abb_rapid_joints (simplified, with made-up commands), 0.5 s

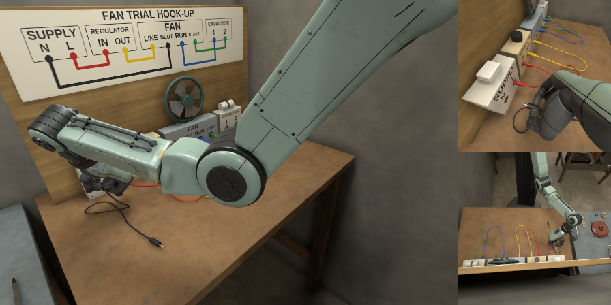R joints -40 27 74 -27 -95 131, 627 324 63, 37 35 -86, 11 -94 -33, 0, tips 23 41 129, 26 66 131, 8 54 76, -13 52 67. Torso joints 694. Base. Camera -18 317 465, 75 -46 -48, -54 -84 -4
MoveAbsJ [-40.0,27.3,74.0,-27.0,-94.8,131.1], v10, fine, tool0;
g_MoveTo 0.0;
Set_thumb [22.9,41.2,128.7];
Set_index [25.6,66.2,130.6];
Set_middle [8.0,53.7,76.1];
Set_ring [-13.4,52.2,66.9];
Set_torso [694.3];
Set_base [0.0,0.0,0.0];

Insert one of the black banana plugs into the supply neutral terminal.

MoveAbsJ [-39.0,31.4,66.6,-26.7,-93.2,136.0], v60, fine, tool0;
Set_thumb [25.0,46.2,126.7];
Set_index [25.6,61.7,129.2];
Set_middle [8.0,54.2,75.6];
Set_ring [-13.4,51.4,67.3];
